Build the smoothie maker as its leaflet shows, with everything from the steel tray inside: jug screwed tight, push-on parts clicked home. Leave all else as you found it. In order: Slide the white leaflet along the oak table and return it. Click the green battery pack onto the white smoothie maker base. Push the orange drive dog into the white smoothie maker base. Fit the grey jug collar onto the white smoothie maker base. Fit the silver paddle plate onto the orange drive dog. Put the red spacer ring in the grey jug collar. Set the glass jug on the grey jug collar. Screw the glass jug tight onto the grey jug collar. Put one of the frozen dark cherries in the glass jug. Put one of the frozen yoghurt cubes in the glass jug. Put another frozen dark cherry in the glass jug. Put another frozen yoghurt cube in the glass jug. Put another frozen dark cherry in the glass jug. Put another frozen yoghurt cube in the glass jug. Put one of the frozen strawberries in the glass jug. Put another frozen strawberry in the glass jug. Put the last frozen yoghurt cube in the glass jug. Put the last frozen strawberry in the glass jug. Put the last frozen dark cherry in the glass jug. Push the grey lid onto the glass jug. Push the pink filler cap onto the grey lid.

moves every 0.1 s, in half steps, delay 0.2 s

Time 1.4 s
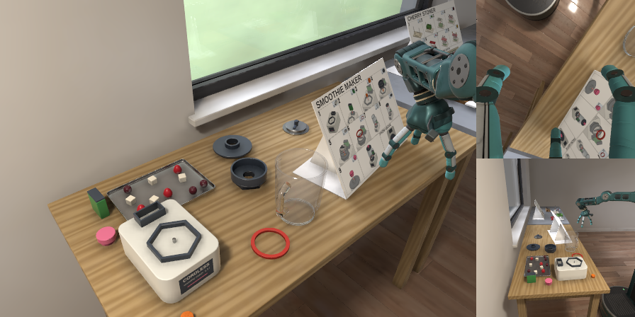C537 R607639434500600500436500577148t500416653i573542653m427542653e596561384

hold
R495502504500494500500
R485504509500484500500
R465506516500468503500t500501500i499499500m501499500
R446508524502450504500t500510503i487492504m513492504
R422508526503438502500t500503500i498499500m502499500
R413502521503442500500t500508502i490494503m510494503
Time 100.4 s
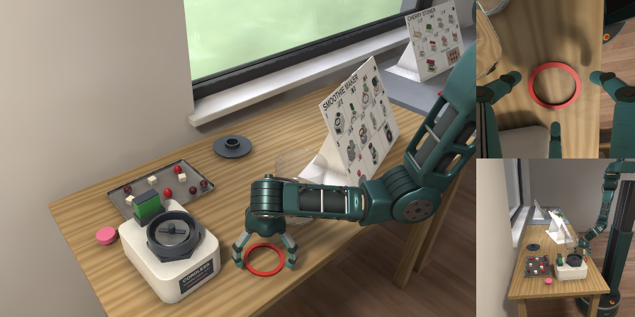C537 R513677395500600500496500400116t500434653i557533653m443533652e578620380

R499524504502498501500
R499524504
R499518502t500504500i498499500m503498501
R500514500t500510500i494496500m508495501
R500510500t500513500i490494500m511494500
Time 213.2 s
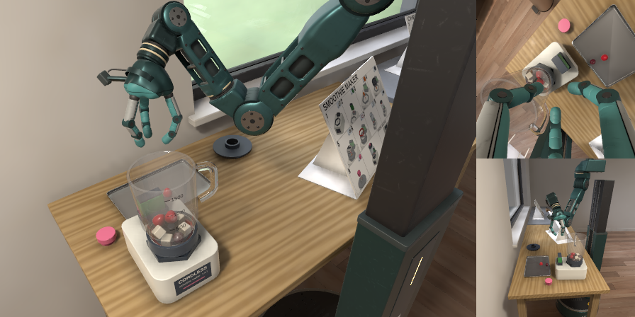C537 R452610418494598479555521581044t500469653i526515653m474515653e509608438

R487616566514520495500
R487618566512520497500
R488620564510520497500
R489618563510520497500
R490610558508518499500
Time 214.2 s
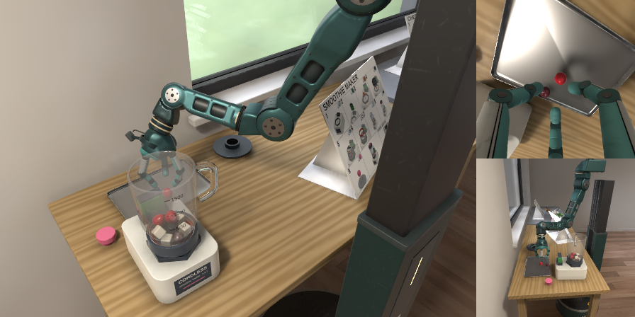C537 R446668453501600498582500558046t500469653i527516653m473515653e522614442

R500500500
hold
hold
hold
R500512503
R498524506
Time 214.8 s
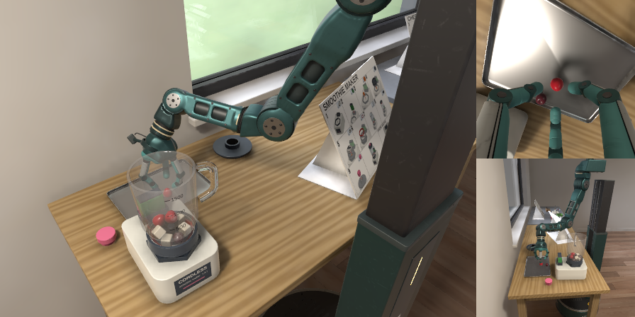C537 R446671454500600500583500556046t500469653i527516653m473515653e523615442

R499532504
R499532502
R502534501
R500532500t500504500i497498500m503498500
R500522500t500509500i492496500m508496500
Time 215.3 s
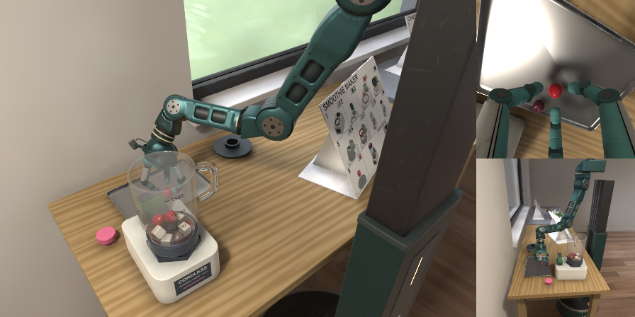C537 R446677455500600500583500556046t500469653i527516653m473515653e522614443

R500512500t500513500i489494500m511494500
R500506500t500512500i489494500m511494500
Rt500504498i495497498m505497498
R501506498t500506497i491495496m509495496
Rt500510495i487492493m513493493
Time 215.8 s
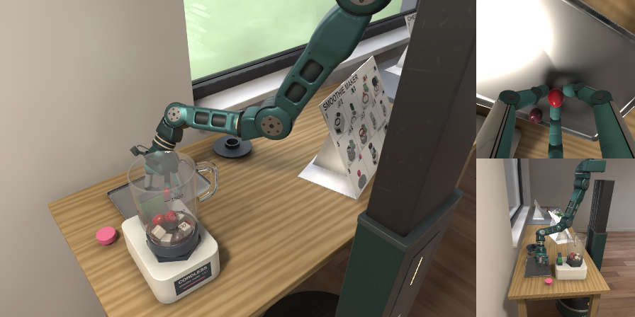C537 R445682455500600500583500556024t500481653i518511653m482510653e522614443

Rt500509496i488493494m512493494
hold
hold
R500492500
R501476498
R499450494500498500500
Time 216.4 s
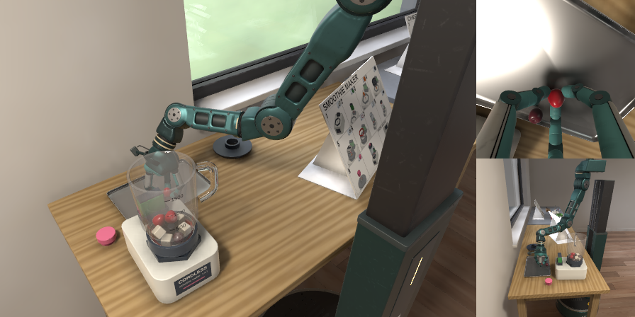C537 R445682455500600500583500556022t500482652i517510652m483510652e522614443

R501426486500496500500
R500402470500492500500
R501386453498488499500
R500380442498486499500
R501382437498484499500
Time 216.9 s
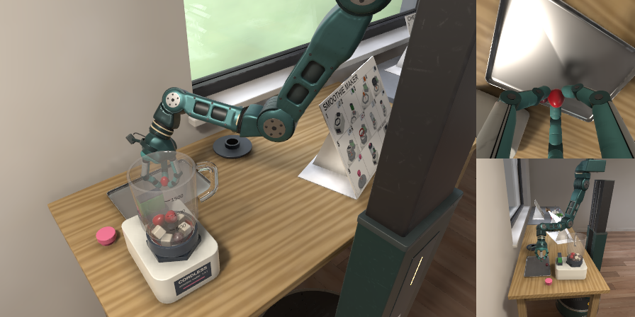C537 R445667452499600500581500558022t500482652i517510652m483510652e523615442

R501384433497484500500
R500384432496484502500
R504384430493484502500
R505382428492482504500
R508388425489482507500
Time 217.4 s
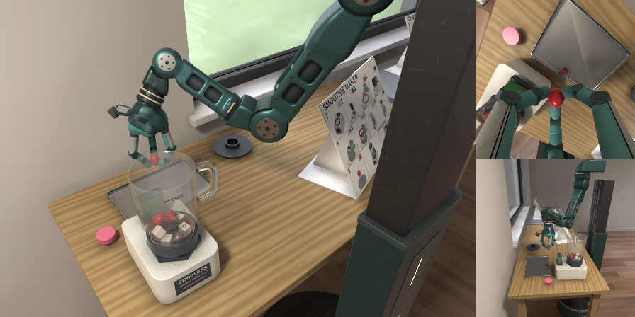C537 R446637435498600499572502569022t500482652i517510652m483510652e516612438

R508392421485480509500
R519406411481478511500
R529424404479474511500
R542456393473470515500
R548484393469468517500
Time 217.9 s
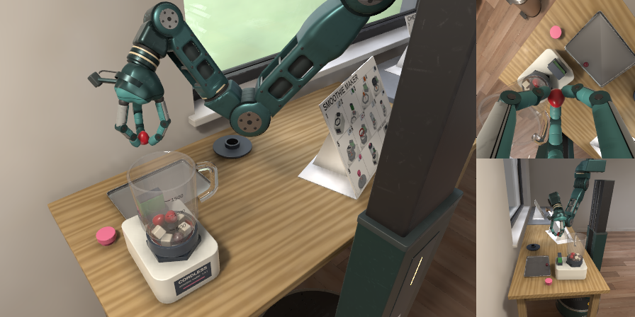C537 R448610417492599489561513578022t500482652i517510652m483510652e505605433

R541514415471474515500
R527534445477484513500t500506498i491495496m509495496
R512542474487492507500t500502499i497498499m503498499
R503540492t500499500i501500500m499500500
R499526502498500499500t500499500i501501500m499501500
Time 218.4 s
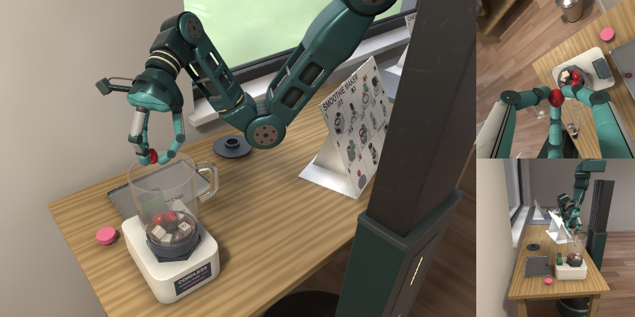C537 R458605391484592463536540584022t500482652i517510652m483510652e515611429

R499510502t500498500i502501500m499501500
Rt500498500m498501500
Rt500494500i504503500m495503500
R500500500t500494500m496502500
Rm497502500
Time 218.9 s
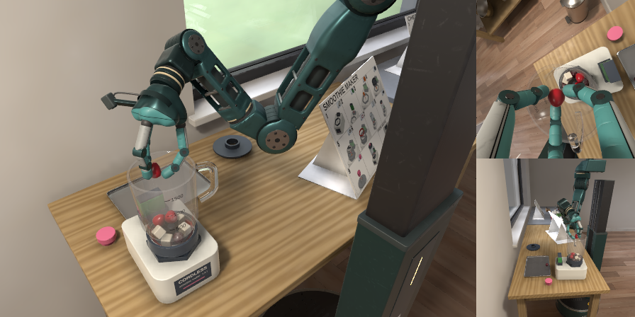C537 R458611390484591461535542584027t500479652i519511652m481511652e519614429

hold
Rt500499500
hold
hold
R500490500
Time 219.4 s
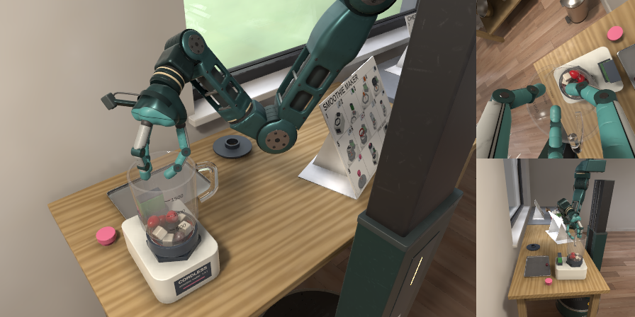C537 R458611390484591461535542584037t500473652i523513653m477513652e519614429

R500476500
R497464508501500498500
R491458521504502498500
R484464551509502495500
R474478586516504489500t500499500i501501500m499500500
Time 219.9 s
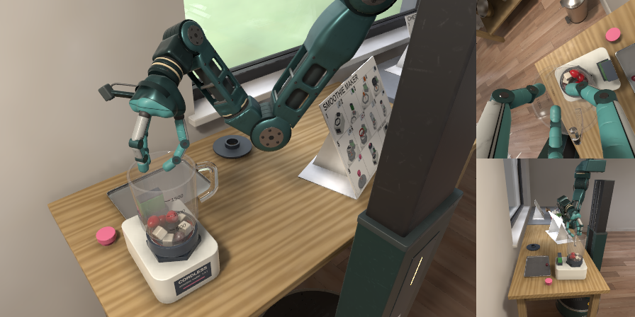C537 R458606391484591462535541584037t500473652i523513653m477513652e516612429

R469506605518506486500m499501500
R468538607519506489500
R475570594519506492500
R483594578519502492500
R488610564518500493500
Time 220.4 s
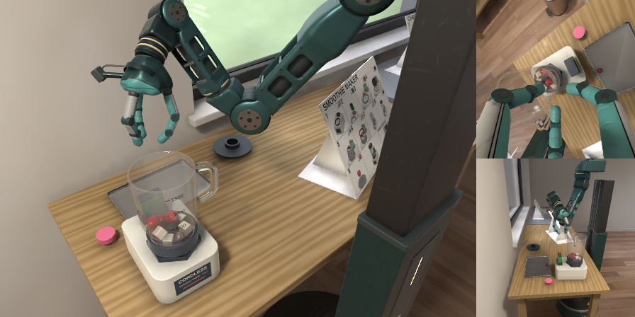C537 R452605412490596474541528587039t500472652i524514653m476514653e506606437

R492616557516498495500
R494620551515496494500
R495622549514494495500
R499622547512494497500
R500620546511494499500
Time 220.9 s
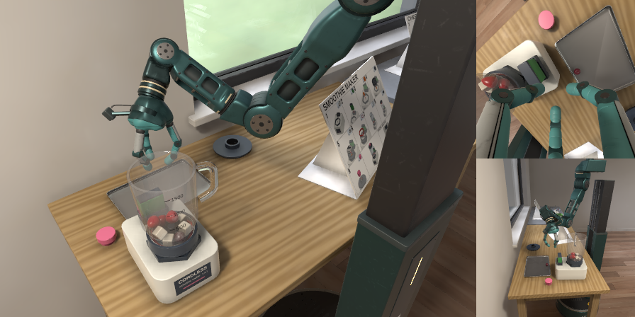C537 R449637431498599489542511590040t500472652i524514653m476514653e514610440

R502616540511494499500
R504606534510492500500
R505584526507492501500
R502556517506496502500
R501530508503498502500
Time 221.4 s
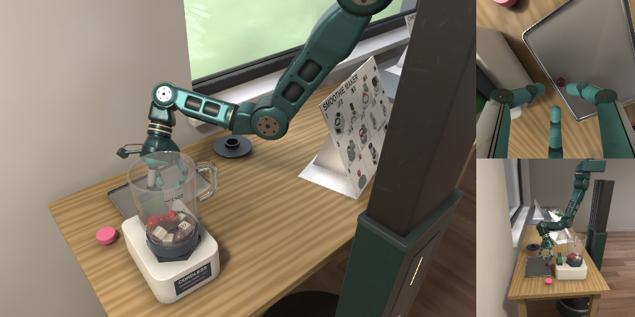C537 R449667441501600498536502593040t500472652i524514653m476514653e518613441

hold
R500500500
hold
Ri499500500m501500500
R500508500t500504500i495497500m504497500
R503520500501500498500
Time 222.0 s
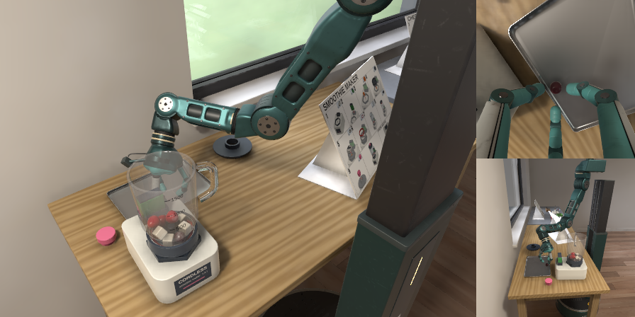C537 R449673443500600500534500594040t500472652i524514653m476514653e519613442

R503526500t500504500m504497500
R503526500t500501500i498499499m502499499
R500520500t500505498i493496497m507496497
R500514500t500501500i498499499m502499499
R498508503t500504499i495497498m505497498
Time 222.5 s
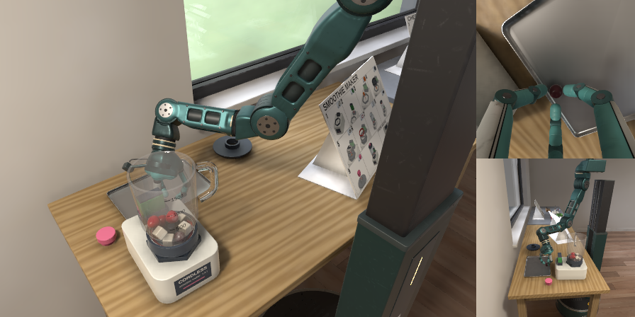C537 R450677443500600500534500594030t500476652i520511652m480512652e519613442

R496506505t500506498i492496497m508496497
R495508506t500499500i501500501m499500501
R498514503t500498502i505503503m496503503
R502516501t500497502i507504503m494504503
R500510500
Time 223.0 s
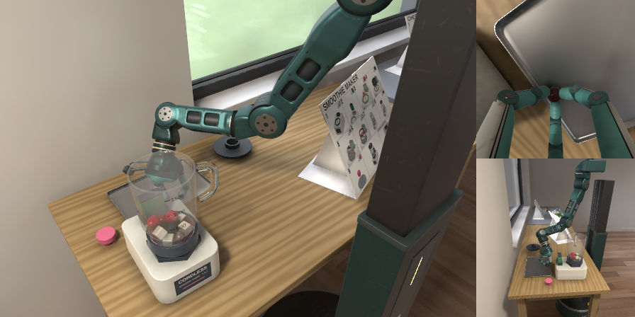C537 R449680444500600500534500594017t500481651i513508650m486508650e517612442

Ri501501500m499501500
Rt500501500m501500500
Rt500505500i496498500m505497500
hold
Rt500505500i496497500m505497500
R500504500m502499500
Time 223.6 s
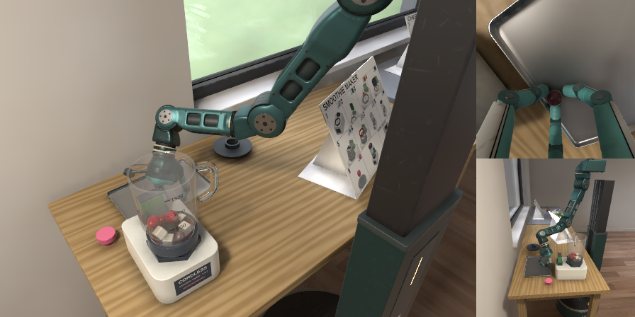C537 R449682444500600500534500594026t500479653i519511653m482511653e517612442

Rt500504498i495497497m505497497
Rt500508496i490494494m510494494
Rt500510495i487493493m513493493
hold
R502502501
